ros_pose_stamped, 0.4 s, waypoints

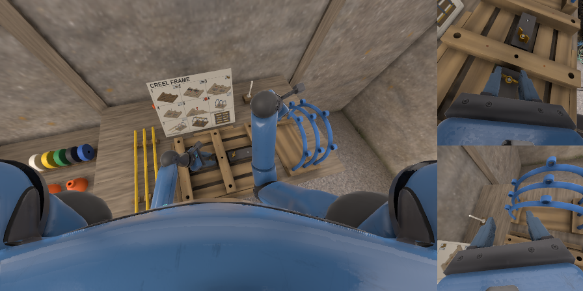R 515 -246 305, 56 -53 -63, -79 -58 -21, 66. L 380 41 62, 29 -66 -69, -91 -41 1, 38. Base. Head 0 63. Camera 93 0 774, 45 0 -89, 0 -100 0
right_pose: {position: {x: 0.5146, y: -0.2462, z: 0.3048}, orientation: {x: 0.785, y: -0.447, z: 0.417, w: 0.101}}
right_gripper: {position: 0.0658}
left_pose: {position: {x: 0.3799, y: 0.0415, z: 0.0616}, orientation: {x: 0.774, y: -0.497, z: 0.328, w: 0.215}}
left_gripper: {position: 0.0378}
base: {forward: 0.0000, left: 0.0000, turn_left: 0.000}
head: {pan: 0.002, tilt: 1.100}

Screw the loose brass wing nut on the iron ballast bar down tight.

right_pose: {position: {x: 0.5938, y: -0.2342, z: 0.2688}, orientation: {x: 0.817, y: -0.350, z: 0.443, w: 0.120}}
right_gripper: {position: 0.0398}
left_pose: {position: {x: 0.3807, y: 0.0585, z: 0.0917}, orientation: {x: 0.777, y: -0.493, z: 0.329, w: 0.214}}
left_gripper: {position: 0.0501}
base: {forward: 0.0002, left: 0.0000, turn_left: 0.000}
head: {pan: 0.000, tilt: 1.100}
